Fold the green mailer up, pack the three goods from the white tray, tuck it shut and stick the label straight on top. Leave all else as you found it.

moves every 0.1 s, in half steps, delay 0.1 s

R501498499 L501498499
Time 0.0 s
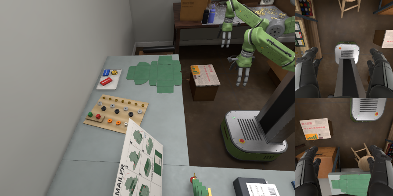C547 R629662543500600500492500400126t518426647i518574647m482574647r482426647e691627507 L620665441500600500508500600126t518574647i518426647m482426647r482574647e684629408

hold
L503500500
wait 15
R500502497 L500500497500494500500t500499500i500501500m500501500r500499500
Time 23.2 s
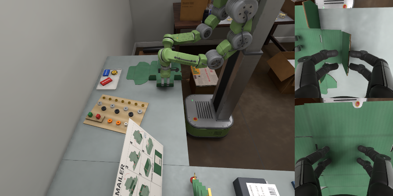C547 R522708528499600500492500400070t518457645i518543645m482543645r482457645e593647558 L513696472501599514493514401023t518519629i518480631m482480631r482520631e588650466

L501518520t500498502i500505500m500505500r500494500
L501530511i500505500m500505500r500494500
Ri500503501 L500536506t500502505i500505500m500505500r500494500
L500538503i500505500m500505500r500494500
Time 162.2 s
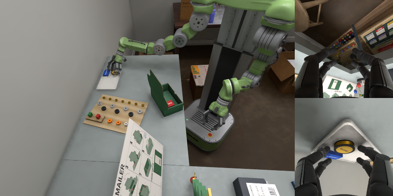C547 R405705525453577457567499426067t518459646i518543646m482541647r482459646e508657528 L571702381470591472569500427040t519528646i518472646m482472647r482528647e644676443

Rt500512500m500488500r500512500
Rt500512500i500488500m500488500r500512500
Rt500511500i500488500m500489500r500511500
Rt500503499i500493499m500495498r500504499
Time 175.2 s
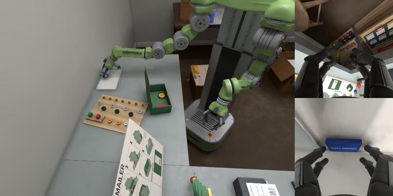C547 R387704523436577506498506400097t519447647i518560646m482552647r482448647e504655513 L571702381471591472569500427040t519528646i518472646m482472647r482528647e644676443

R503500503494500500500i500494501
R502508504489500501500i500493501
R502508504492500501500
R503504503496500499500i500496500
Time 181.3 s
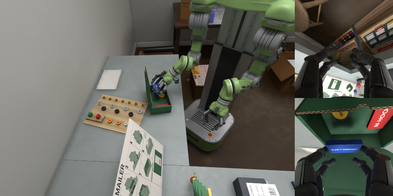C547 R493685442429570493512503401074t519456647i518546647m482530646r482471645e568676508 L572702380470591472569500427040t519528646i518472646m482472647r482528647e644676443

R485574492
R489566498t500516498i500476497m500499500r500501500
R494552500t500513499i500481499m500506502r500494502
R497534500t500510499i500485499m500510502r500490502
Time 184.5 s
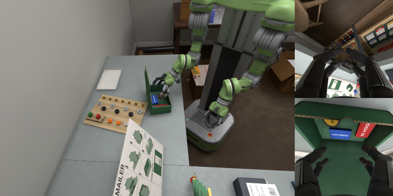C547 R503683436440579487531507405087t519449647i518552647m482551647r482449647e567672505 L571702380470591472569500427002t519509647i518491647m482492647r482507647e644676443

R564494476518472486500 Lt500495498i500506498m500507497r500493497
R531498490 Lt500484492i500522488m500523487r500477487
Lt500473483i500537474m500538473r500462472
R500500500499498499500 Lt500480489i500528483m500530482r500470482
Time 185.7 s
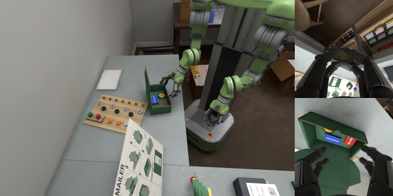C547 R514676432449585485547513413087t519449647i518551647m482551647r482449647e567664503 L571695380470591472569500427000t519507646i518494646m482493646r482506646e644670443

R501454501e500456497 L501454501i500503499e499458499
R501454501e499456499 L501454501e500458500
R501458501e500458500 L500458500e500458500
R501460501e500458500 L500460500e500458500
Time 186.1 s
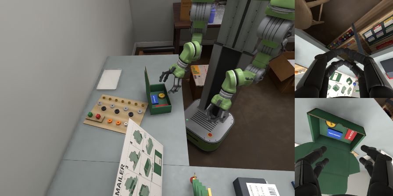C547 R514666432449585485547513413087t519449647i518551647m482551647r482449647e567654503 L571685381470591472569500427000t519507646i518494646m482494646r482506646e643661442

R501458501e499458499 L501458501e500458500
R501458501e500458500 L501458501e501458501
R501466501e500460503 L501466501r500496498e503460503
R501480501e502472504 L501478501m500503498e503470503
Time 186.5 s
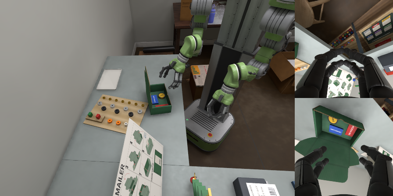C547 R514658432449585485547513413087t519449647i518551647m482551647r482449647e567645503 L571677380470591472569500427000t519507646i518494646m482494646r482506646e644652443

hold
R500498503
hold
hold
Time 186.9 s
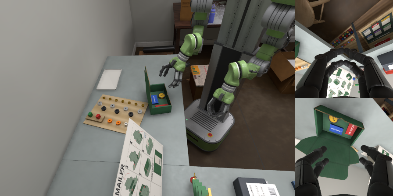C547 R514657432449585485547513413087t519449647i518551647m482551647r482449647e567644503 L571676380470591472569500427000t519507646i518494646m482493646r482506646e644651443

hold
B500500497
Li500504499 B501501485
B501502468
Lt500497499 B502503452
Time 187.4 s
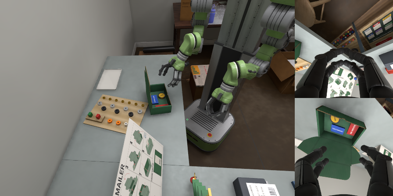C547 R511657436448585487543513411087t519449647i518551647m482551647r482449647e568644505 L567676382469591473565500424000t519507646i518494646m482493646r482506646e642651441

Lr500497499 B502503441
B503503434
B503503434
B503504438
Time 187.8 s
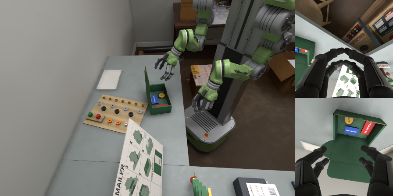C547 R504657455447585497526513404087t519449647i518551647m482551647r482449647e572644512 L548676392465591480550500413000t519507646i518494646m482493646r482506646e633651436

B502503448
Lt500498499 B501502462
B501501479
hold
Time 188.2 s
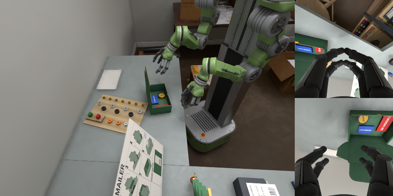C547 R501657468447585503514513402087t519449647i518551647m482551647r482449647e576644516 L537676400463591484539500408000t519507646i518494646m482493646r482506646e627651433

hold
hold
hold
hold
R488542495492498491500t500504500i500496500m500495500r500505500 L492504515498524496500
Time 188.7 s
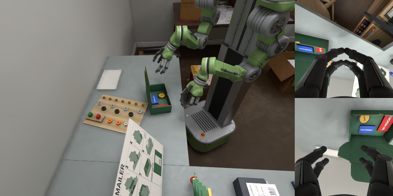C547 R501657468447585503514513402087t519449647i518551647m482551647r482449647e576644516 L537676400463591484539500408000t519507646i518494646m482493646r482506646e627651433

R475584489485496481500 L485508529498550493500
R471600488483496480500t500504500i500496500r500505500 L481510534497558492500
R474596487485496481500t500503500i500495500m500495500r500505500 L479510532497558492500
R478584491488496484500m500495500r500505500 L481512534497560492500
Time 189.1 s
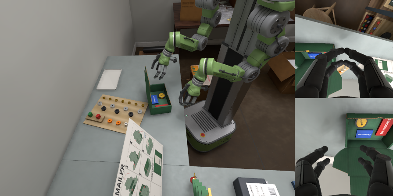C547 R496674465458590494517502402079t519453647i518548647m482546647r482454647e575648516 L534678405464593495506497400000t519507646i518494646m482493646r482506646e623650431

R484570494492498488500t500502500i500495500r500505500 L481510534498560493500
R490558496495498490500t500502500i500495500m500495500r500505500 L481510534498558493500
R494548498498500493500t500504500i500495500m500495500r500505500 L482508532497558492500
R496542499500500494500t500505500i500495500m500495500r500505500 L484510534497558492500
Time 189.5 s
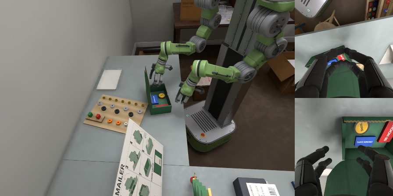C547 R493688464467594489519495402071t519455647i518542647m482541647r482460647e573650516 L529681413470595508462496407000t519507646i518494646m482493646r482506646e616648429

R496542499t500505500i500495500m500495500r500505500 L481508534497560495500
R496542499500500497500t500505500i500495500m500495500r500505500 L479510535498560493500
R496536499501500496500t500505500i500495500m500495500r500505500 L479510535497558492500
R499522499t500505500i500495500m500495500r500505500 L479510532497558492500
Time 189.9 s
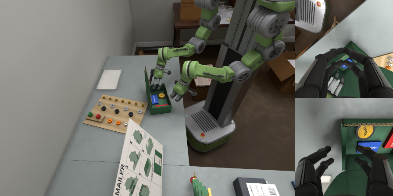C547 R492698463470595490518495402059t519461647i518537647m482535647r482465647e571652515 L525683421482597516426498433000t519507646i518494646m482493646r482506646e607645427

Rt500505500i500495500m500495500r500505500 L481508531498554493500
Rt500505500i500495500m500495500r500505500 L490504520498534496500
Rt500505500i500495500m500495500r500505500
Rt500505500i500494500m500495500r500505500
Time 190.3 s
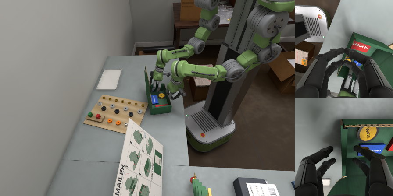C547 R491700463471595490518495402048t519467647i518531647m482530647r482470647e571652515 L522685426492598519409501459000t519507646i518494646m482493646r482506646e601642427

Rt500505500i500494500m500494500r500505500
Rt500505500i500494500m500494500r500505500
Rt500505500i500494500m500494500r500505500
Rt500505500i500494500m500494500r500505500
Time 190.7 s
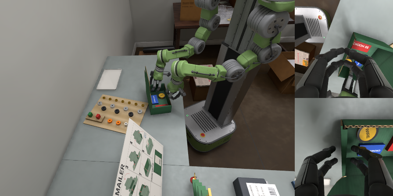C547 R492700463471595490518495402035t519474647i518525647m482524647r482476647e571652515 L522685426492598519409500459000t519507646i518494646m482493646r482506646e601642427

Rt500505500i500494500m500494500r500505500
Rt500505500i500494500m500494500r500505500 L501498501
Rt500505500i500494500m500494500r500505500
Rt500505500i500494500m500494500r500505500
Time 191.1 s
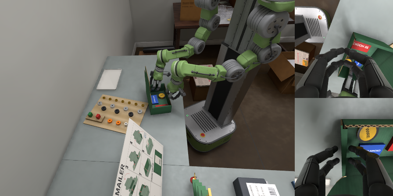C547 R492700463471595490518495402022t519480647i518518647m482517647r482482647e571652515 L522685426492598519409500459000t519507646i518494646m482493646r482506646e601642427

Rt500505500i500494500m500494500r500505500
Rt500505500i500494500m500494500r500505500
Rt500505500i500494500m500494500r500505500 Lm500504499
Rt500505500i500494500m500494500r500501500
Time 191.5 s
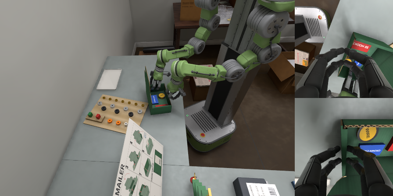C547 R492700463471595490518495402010t519486647i518512647m482511647r482486647e571652515 L522685426492598519409500459000t519507646i518494646m482493646r482506646e601642427

Rt500505500i500499499m500499499
Rt500507497i500489495m500488495r500512495 Lr500496498
Rt500515492i500477487m500477487r500525488
Rt500522487i500467479m500467479r500534480
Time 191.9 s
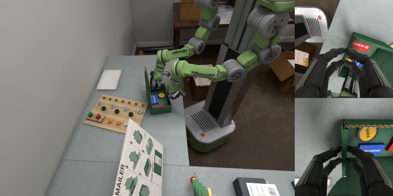C547 R492700463471595490518495402005t519489647i518509647m482509647r482488647e571652515 L522685426492598519409500459000t519507646i518494646m482493646r482506646e601642427

Ri500468480r500532481
Rt500520489
Ri500469481r500531482
hold
R504498498500496500500
R508498497500492500500 Lt500497499
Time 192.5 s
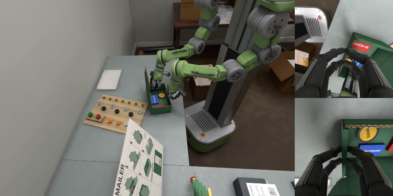C547 R492700463471595490519495402003t519490646i518509646m482508646r482489646e571652515 L522685426492598519409500459000t519507646i518494646m482493646r482506646e601642427

R511498497500490500500
R512498495500488500500
R514500494500486497500
R512502492501486496500 Lm500503498
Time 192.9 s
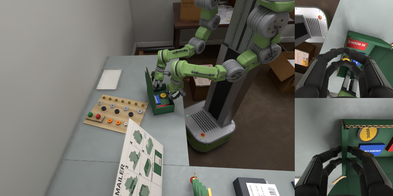C547 R494700461473595487528495404003t519490646i518509646m482508646r482489646e572652515 L522685426492598519409500459000t519507646i518494646m482493646r482506646e601642427

R512502492501486496500
R512500492501486496500
R514500494500486497500
R512498495501488499500
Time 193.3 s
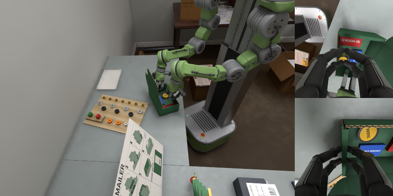C547 R496701460477596485537495407003t519490646i518509646m482508646r482489646e572652515 L522685426492598519409500459000t519507646i518494646m482493645r482506646e601642427

R511498497500490500500 Lt500498499r500497499
R507498495500494500500
hold
hold
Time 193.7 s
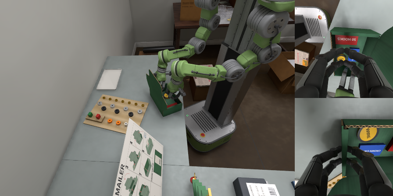C547 R498701459478596485542495409003t519490646i518509646m482508646r482489646e572652515 L522685426492598519409500459000t519507646i518494646m482493645r482506646e601642427

hold
L486522495500502500500
L471544490500504500500
L476554494501504501500
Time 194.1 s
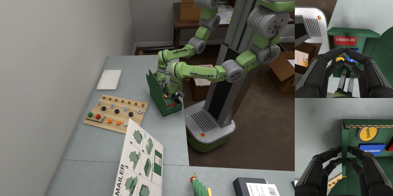C547 R498701459478596485542495409003t519490646i518509646m482508646r482489646e572652515 L519690425493598519408501460000t519507646i518494646m482493645r482506646e598644426

L489554498500502503500
L499550499
L503544500
L503532500
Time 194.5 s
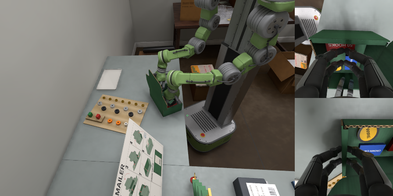C547 R498701459478596485542495409003t519490646i518509646m482508646r482489646e572652515 L517701424492598519408500461000t519507646i518494646m482493645r482506646e598647426

L500522500
L495510503499500501500
L490502505499498504500t500494497i500508496m500509496r500491496
L489502506498498506500t500486493i500520489m500521489r500479489
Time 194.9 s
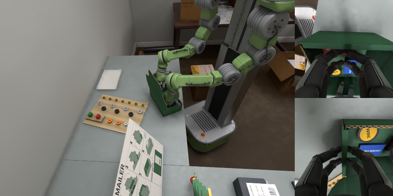C547 R498701459478596485542495409003t519490646i518509646m482508646r482489646e572652515 L516703425490598519408498461000t519507646i518494646m482493645r482506646e597648426

L488502508498500506500t500478488i500530481m500531481r500469480
L486502506498500506500
L488500505498498506500
L492500503
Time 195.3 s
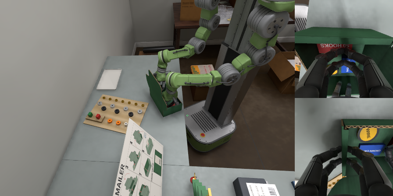C547 R498701459478596485542495409003t519490646i518509646m482508646r482489646e572652515 L513704426487598516409494460000t519505645i518495645m482495645r482505645e597649427

L499502501500500503500m500530482r500469481
hold
hold
L511498497502502494500m500531481r500468480
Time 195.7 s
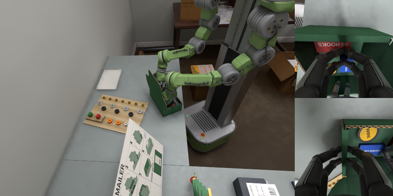C547 R498701459478596485542495409003t519490646i518509646m482508646r482489646e572652515 L512704426485598516409493460000t519505645i518495645m482495645r482505646e597649427

L519494493505502488500
L522496493505502488500
L519500493504502493500
L514506496
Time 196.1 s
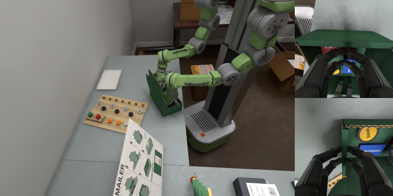C547 R498701459478596485542495409003t519490646i518509646m482508646r482489646e572652515 L516703424493598520408501461000t519505645i518495645m482495646r482505646e597648426

L506508500
L497508503499500501500
R501498501 L493508505499498504500
L489508506498498506500
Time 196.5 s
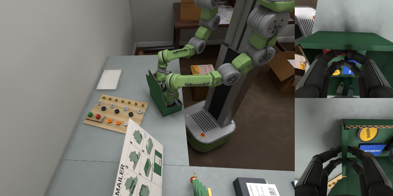C547 R498701459478596485542495409003t519490646i518509646m482508646r482489646e572652515 L516704424491598519408499461000t519504645i518495645m482495646r482505646e597648426

L488508508496500507500
L486508506498500509500
L488506508499498507500
L492506506
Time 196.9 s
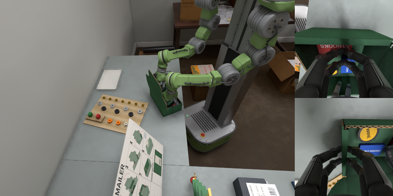C547 R498701459478596485541495409003t519490646i518509646m482508646r482489646e572652515 L513704426486598516409494460000t519505645i518495645m482495646r482505646e597649427

hold
hold
hold
hold
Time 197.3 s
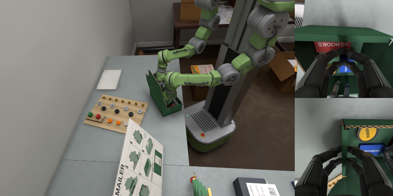C547 R498701459478596485541495409003t519490646i518509646m482508646r482489646e572652515 L512704426486598516409493460000t519505645i518495645m482495646r482505646e597649427

hold
L510486501501502499500t500485492i500524486m500525485r500474484
L517462499504502496500t500509501i500497499m500498498r500501498
L521436497504502496500t500532503i500465503m500465502r500535502
L524426497502498494500t500545501i500453501m500453501r500547500
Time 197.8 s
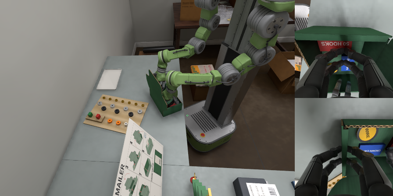C547 R498701459478596485542495409003t519490646i518509646m482508646r482489646e572652515 L514699426488598518408496461000t519509646i518495645m482494645r482506646e598647427

L524432494502486494500t500538500i500457501m500458501
L524444492504472493500r500524498
L519466488501458493500
L515486486501452493500
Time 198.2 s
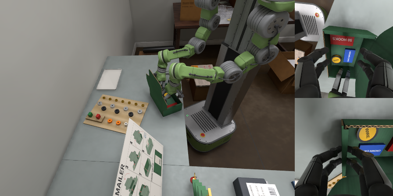C547 R498701459478596485542495409003t519490646i518509646m482508646r482489646e572652515 L519685424489598518415500448085t519551647i518450647m482450647r482550647e599644427

L515498486502450494500i500499500
L512500487501448496500e513504501
L512500487500448494500e514502502
L512502487500448494500
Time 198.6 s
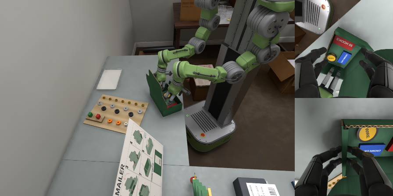C547 R498701459478596485542495409003t519490646i518509646m482508646r482489646e572651515 L521685421487598514441504419088t519552647i518448646m482449647r482551646e603645427

L512504487501448496500
L511502488501448496500
L511502488501450496500
L512504487501450496500
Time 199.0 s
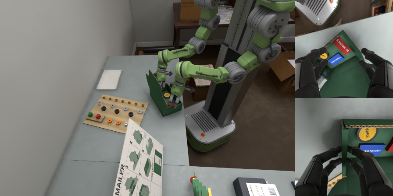C547 R498701459478596485542495409003t519490646i518509646m482508646r482489646e572652515 L524685418486599510476506403088t519552647i518448646m482448647r482552646e605647427

L512504487501448496500
L512506487500448494500
L512512487501448493500
L510518485501452493500
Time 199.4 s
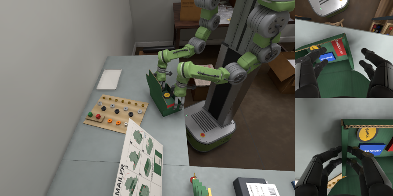C547 R498701459478596485542495409003t519490646i518509646m482508646r482489646e572652515 L526687415487599505515507401088t519552647i518448646m482448647r482552646e606649427

L508524485502464494500
L508530488502478494500
L505534491501490496500
L502534494501498496500
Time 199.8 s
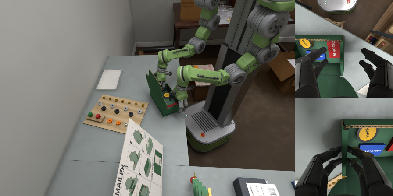C547 R498701459478596485542495409003t519490646i518509646m482508646r482489646e572652515 L528693412491599504538507408088t519552647i518448646m482448647r482552646e606651427

L502534494501500496500
L502534494501500496500
L502530494501502496500
L503524497
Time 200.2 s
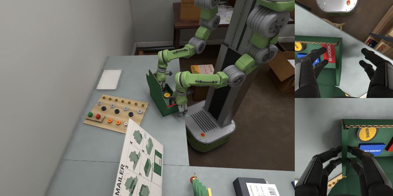C547 R498701459478596485542495409003t519490646i518509646m482508646r482489646e572652515 L528701410494600505539507408088t519552647i518448646m482448647r482552646e605652426

L501518499500500500500
L503516500
L501514501
L501512501
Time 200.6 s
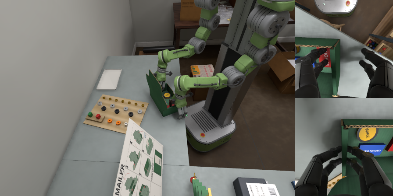C547 R498701459478596485542495409003t519490646i518509646m482508646r482489646e572652515 L528705410495600505539507408088t519552647i518448646m482448647r482552646e605653426

L496508502
L492506503
L490506505
L489506503
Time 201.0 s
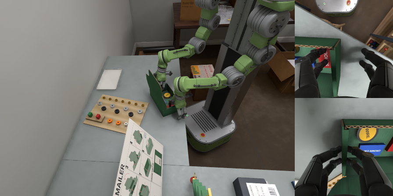C547 R498701459478596485541495409003t519490646i518509646m482508646r482489646e572652515 L526706410495600506538508408088t519552647i518448646m482448647r482552646e603653426

L489504503i500500501
L490504505
L490504505
L490506505
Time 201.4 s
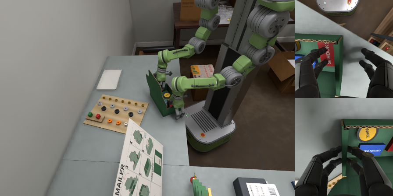C547 R498701459478596485541495409003t519490646i518509646m482508646r482489646e572652515 L524706411495600507538508408088t519552647i518448646m482448647r482552646e601653426

L488506505i500500501
L490506505i500500502
L495506503
hold
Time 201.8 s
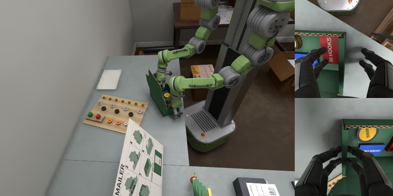C547 R498701459478596485541495409003t519490646i518509646m482508646r482489646e572652515 L521706412495600507538508408088t519552647i518448646m482448647r482552646e599652425

hold
Li500501501
L503504500t500497500i500502500m500503500r500497500
Ri500469482 L503492500t500495500i500504500m500505500r500495500
L504480498495500503500r500495500
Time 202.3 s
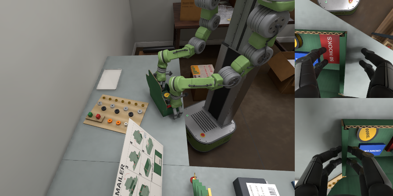C547 R498701459478596485542495409003t519490646i518509646m482508646r482489646e572652515 L521705412495600507538508408085t519549647i518448647m482450647r482550646e599652425

L503476500489500512500i500504500m500505500r500495500
L503480503484498521500t500498500i500504500m500505500r500495500
L502484504482498527500i500504500m500505500r500495500
L502490504482498529500t500498500i500504500m500505500r500495500
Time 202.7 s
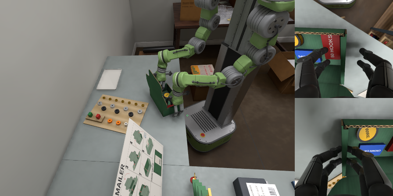C547 R498701459478596485542495409003t519490646i518509646m482508646r482489646e572652515 L521701412482598497538504408077t519546647i518453647m482456647r482544646e607654428

L500494503482498529500t500498500i500504500m500505500r500495500
L500494503483498531500t500496500i500504500m500505500r500495500
L501496501483500531500t500496500i500505500m500505500r500495500
L503498500483500531500t500495500i500505500m500505500r500495500
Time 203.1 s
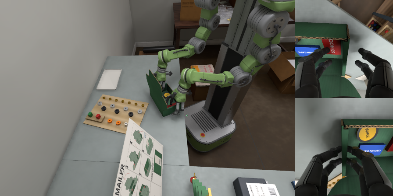C547 R498701459478596485542495409003t519490646i518509646m482508646r482489646e572652515 L520700411461591484539501408069t519543647i518458647m482461647r482538646e620657430

L503500503485500532500t500495500i500505500m500505500r500495500
L503502503486500533500t500495500i500505500m500505500r500495500
L503504503486500533500t500495500i500505500m500505500r500495500
L503504500488500529500t500495500i500505500m500505500r500495500
